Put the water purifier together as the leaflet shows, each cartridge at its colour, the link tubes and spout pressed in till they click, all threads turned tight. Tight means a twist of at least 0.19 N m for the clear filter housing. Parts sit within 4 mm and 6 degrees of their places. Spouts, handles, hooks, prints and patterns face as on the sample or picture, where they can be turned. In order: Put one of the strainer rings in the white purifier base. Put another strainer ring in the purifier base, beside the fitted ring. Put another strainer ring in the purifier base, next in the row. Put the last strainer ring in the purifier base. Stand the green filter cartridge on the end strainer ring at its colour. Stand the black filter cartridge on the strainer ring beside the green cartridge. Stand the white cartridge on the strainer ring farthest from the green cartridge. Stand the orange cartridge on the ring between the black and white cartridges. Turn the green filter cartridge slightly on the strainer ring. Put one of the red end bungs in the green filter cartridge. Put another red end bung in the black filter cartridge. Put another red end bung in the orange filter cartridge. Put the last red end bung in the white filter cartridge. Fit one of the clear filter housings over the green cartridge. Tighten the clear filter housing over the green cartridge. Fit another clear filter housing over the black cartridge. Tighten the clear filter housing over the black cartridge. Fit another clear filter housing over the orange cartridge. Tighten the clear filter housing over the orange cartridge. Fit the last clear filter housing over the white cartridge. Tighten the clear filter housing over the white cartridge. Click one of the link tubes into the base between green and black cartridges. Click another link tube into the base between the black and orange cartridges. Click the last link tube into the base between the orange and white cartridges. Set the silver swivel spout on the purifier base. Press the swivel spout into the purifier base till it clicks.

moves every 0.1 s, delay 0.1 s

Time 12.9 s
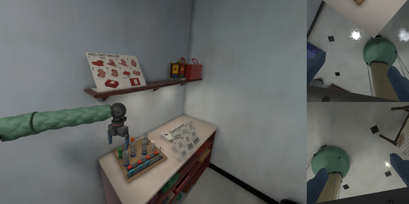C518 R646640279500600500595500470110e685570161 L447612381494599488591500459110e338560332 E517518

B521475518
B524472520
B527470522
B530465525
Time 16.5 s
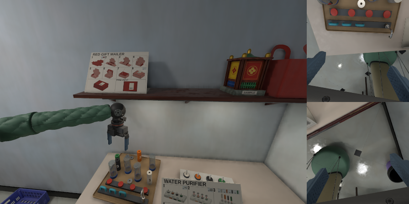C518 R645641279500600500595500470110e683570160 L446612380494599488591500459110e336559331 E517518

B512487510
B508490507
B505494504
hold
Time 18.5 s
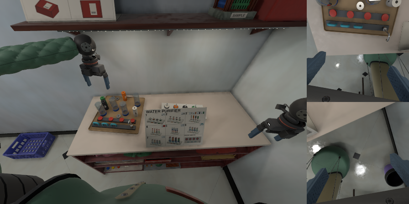C548 R634629308500600500599500488110e691558196 L419600372497599487597500477110e319547304 E507547

hold
hold
L502509507501503500460
L505521515501506500460
L508534521501509499460
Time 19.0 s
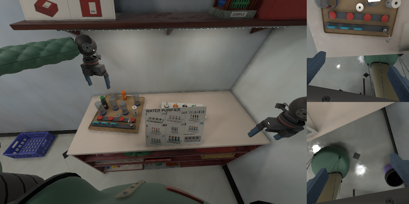C548 R634629308500600500599500488110e691558197 L420605375496599488596500472089e321549307 E507547

L509543525502510499467
L509548527502510499500e515511525
L507547527502510499500
L505545528503509499500
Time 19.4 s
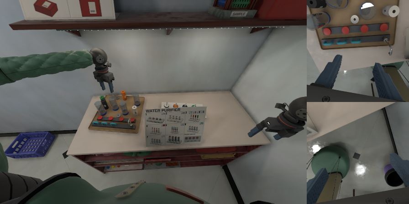C548 R634629308500600500599500488110e691558196 L424624387496599490591500458056e327554316 E507547

L504545530503507499500
L502544533502504499500
L500543535502502499500e521515525
L499543537503501499500
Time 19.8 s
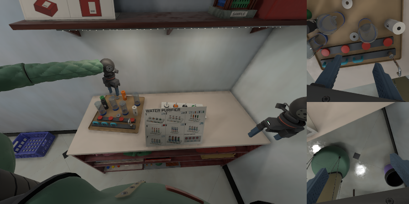C548 R634628308500600500599500488110e691558196 L426644401496600493588500452056e334560325 E507547

L498541537503501499500
L496542536502501499500
L495543533502500499500
L494547527503496499500e521521517
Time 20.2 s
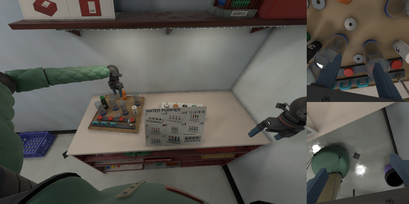C548 R633628308500600500599500488110e691558196 L425663416497600495587500451056e342568332 E507547

L492549522503493499500e519521514
L492550516503491499500e517525510
L493552510503491499500e516528508
L495546506503492499500e515524507
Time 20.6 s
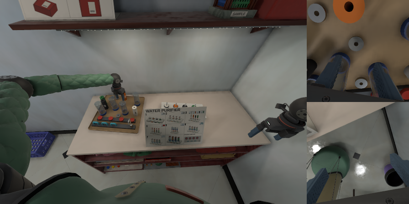C548 R633629308500600500599500488110e691558195 L422686424499600498592500461056e348578336 E507547

L497536502502493499500e513519506
L498519500
L499505499
L499498500501500500500
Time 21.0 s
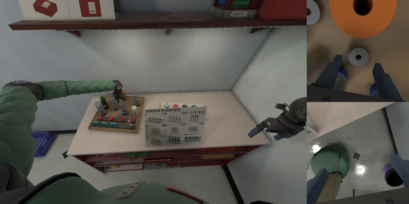C548 R633629307500600500599500488110e691558195 L422696425500600499594500467056e351583337 E507547

hold
L499500499
L500507500
L501514501
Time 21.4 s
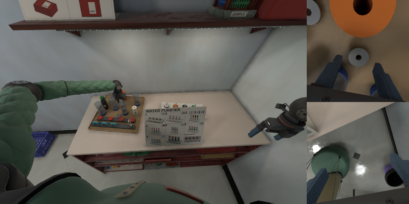C548 R633629308500600500599500488110e691558196 L422697425500600500594500467056e351584337 E507547

L500515501
L499512499
L498505499
L499501499
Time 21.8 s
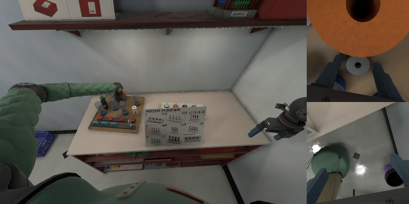C548 R633629307500600500599500488110e691558195 L422703425500600500594500467056e353587337 E507547

hold
hold
hold
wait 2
L500499500
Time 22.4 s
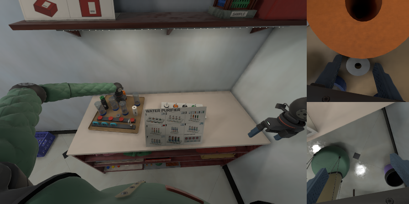C548 R633629308500600500599500488110e691558196 L422703426500600500594500467056e353587338 E507547

hold
hold
hold
L499499499500500500470
hold
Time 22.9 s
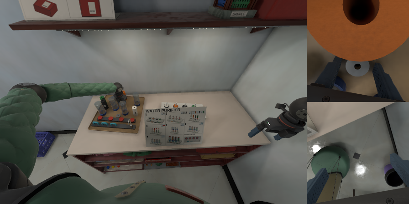C548 R633629308500600500599500488110e691558196 L422703426500600500594500467054e353587338 E507547

hold
hold
hold
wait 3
L499484499
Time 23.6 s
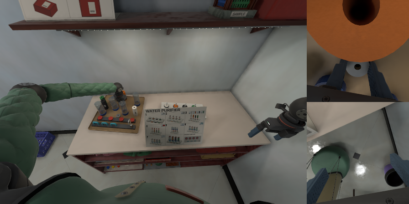C548 R633629308500600500599500488110e691558196 L422703426500600500594500467036e353587338 E507547

L499469499e495486500
L500455499501499500500e493479501
L504449497
L512448496499498500500
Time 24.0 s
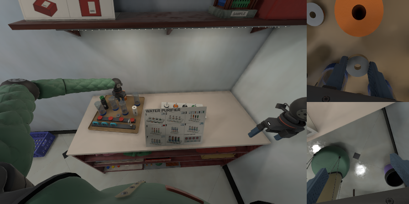C548 R633629307500600500599500488110e691558195 L423686425500600501595501468036e348578336 E507547

L519451494499498499500
L529457493500498500500e507487509
L536464491500498500500e512488513
L542471489500498500500e517491517
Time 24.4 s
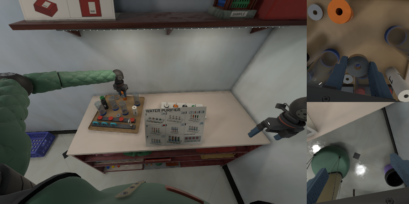C548 R634629308500600500599500488110e691558196 L435667423500600501596500471036e349572338 E507547

L545477488500497500500
L549481487
L550486486499498499500
L550491486500498499500e532503523
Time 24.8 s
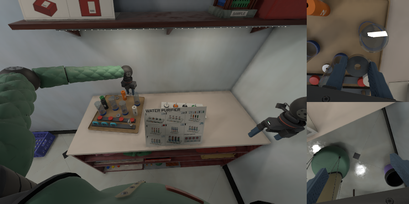C548 R633628308500600500599500488110e691558196 L456659418500600500597500474036e357570345 E507547

L551494487500498500500e535502524
L551495488500498500500e536504523
L551496488e537506522
L552495489500499499500e540506522
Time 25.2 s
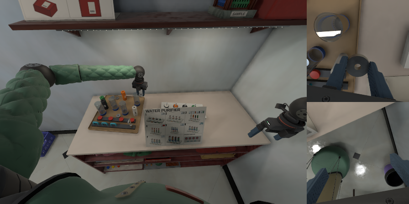C548 R633629308500600500599500488110e691558196 L478658412500600500597500477036e370571354 E507547

L553495490500498499500e542507521
L553495492e546508521
L551496493501498500500e545506519
L551496493e547506518
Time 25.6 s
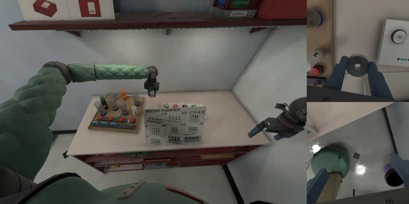C548 R633629307500600500599500488110e690558196 L501656409500600500598500479036e386573362 E507547

L552496494500498500500e550506517
L551496496500498499500e551506515
L553495497500498499500e552506513
L552495498e555505512
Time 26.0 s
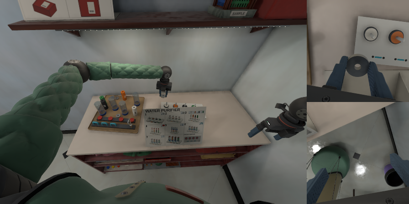C548 R633629307500600500599500488110e690558196 L524655408500600500598500482036e406574368 E507547

L552496498501498500500
L552495499501498500500
L553496500e558505505
L552496501500498499500e559505503
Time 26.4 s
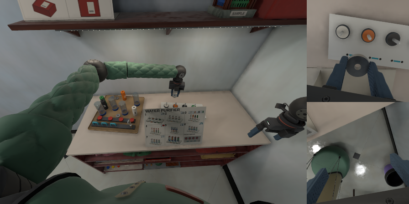C548 R632629307500600500599500488110e690558196 L547654408500600500599500484036e427576371 E507547

L552497501e559506500
L552499501501498500500e561507497
L551503502501498500500e562508494
L550509502501497499500e562510491
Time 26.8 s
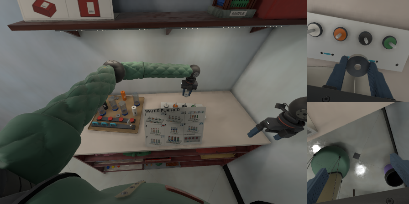C548 R632629307500600500599500488110e689558196 L569655409499600500599501488036e450577371 E507547

L548516501501497499500e564512488
L540526501501498500500
L533534501500498500500
L519535501
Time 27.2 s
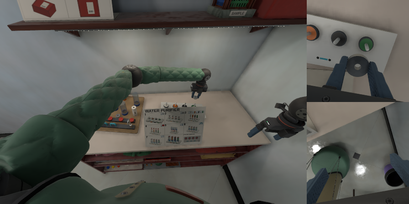C548 R632629307500600500599500488110e689558196 L588666410499600500600501492036e471583365 E507547

L508530499501499499500
L500517499
L498504499
hold
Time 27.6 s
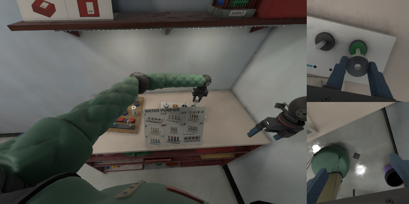C548 R631629307500600500599500488110e689558196 L590674410500600501600500493036e475588363 E507547

hold
L500508500
L500517500
L500517499
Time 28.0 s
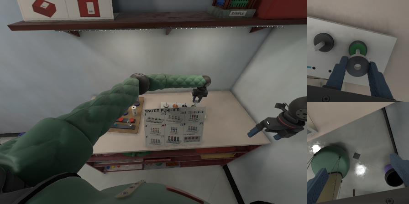C548 R632629307500600500599500488110e689558196 L591678410500600500600500493036e477591362 E507547

L499511499e518507493
L498510499
L498512499
L499515498
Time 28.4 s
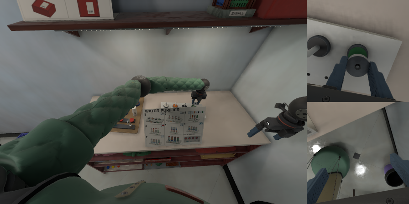C548 R631629307500600500599500488110e689558196 L591684410500600500600500492036e478593360 E507547

L499516499
L499515499
L499512499
hold
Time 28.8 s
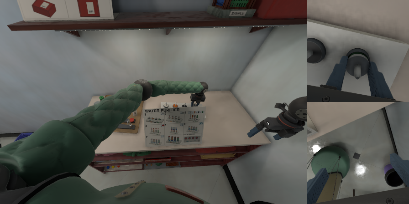C548 R631629307500600500599500488110e689558196 L591692410500600500600500493036e480598358 E507547

L498500498
hold
hold
L499499499500500500520
hold
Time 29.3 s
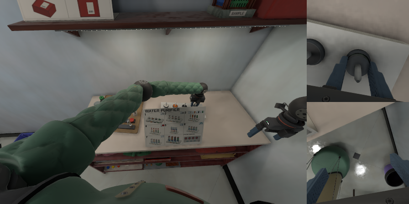C548 R631629307500600500599500488110e689558196 L591692410500600501600500492036e480598358 E507547

hold
hold
hold
hold
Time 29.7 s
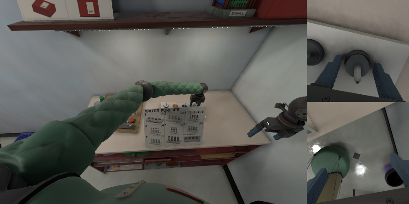C548 R631629307500600500599500488110e689558196 L591692410500600500600500493056e480598358 E507547

hold
hold
L498497499
hold
L499497499
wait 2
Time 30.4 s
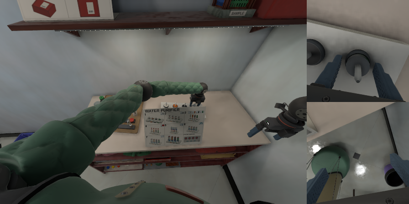C548 R631629307500600500599500488110e689558196 L591692410500600501600500492056e480598358 E507547

L496484498
L492469498501501500500e495485507
L482459498e481478513
L470458497502501500500e469479516
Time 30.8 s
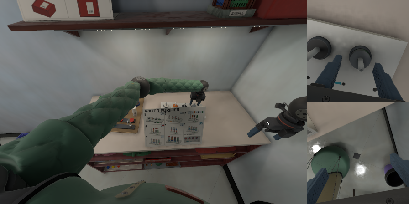C548 R631629307500600500599500488110e689558196 L587682410500600502600500491056e473591362 E507547

L459462496502501500500e458482516
L453469495502501499500e454485514
L450477494502502499500e452489510
L447482494502502500500e452490507
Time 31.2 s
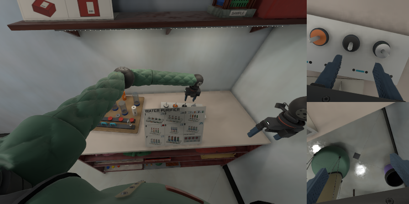C548 R632628307500600500599500488110e689558196 L569668408501600506599500489056e449583369 E507547

L447486494502502500500e452493504
L445489494502501500500e452493502
L445492494502501500500e452495499
L446492494e453494497
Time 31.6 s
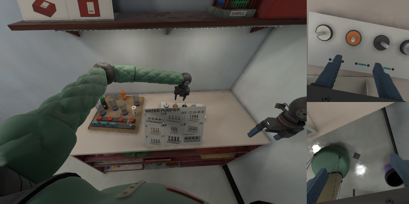C548 R632629307500600500599500488110e690558196 L546664406502600510599500487056e425578371 E507547

L445494493501501500500e454495495
L445494494501502500500e454495493
L445494494502502500500e455495491
L446494494e455494489
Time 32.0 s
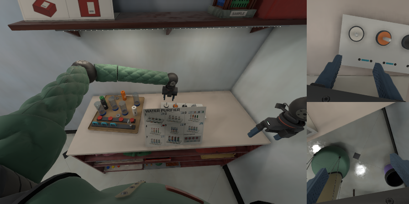C548 R632629307500600500599500488110e690558196 L523661403502599512599500485056e403575367 E507547

L446493494501501500500e456494487
L446494494502501500500e456494485
L445494493502501500500e454495482
L445494493502501500500e455495480
